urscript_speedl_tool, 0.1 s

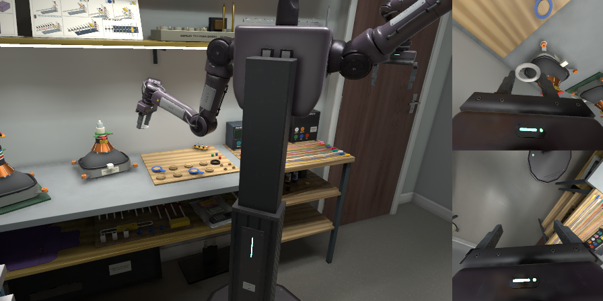R 617 156 1145, 0 100 0, -84 0 55, 110. L -395 430 1446, -32 94 12, -35 0 -93, 52. Base. Camera 661, 1 36 93, 100 -3 0

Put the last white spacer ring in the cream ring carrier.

speedl(in_tool([0.001, 0.004, -0.001, 0.00, 0.00, 0.00]), a=5) # right
rq_move(0) # right
speedl(in_tool([-0.209, 0.092, -0.040, -0.05, -0.02, -0.13]), a=5) # left
rq_move(157) # left
set_base([0.000, 0.000, 0.00])
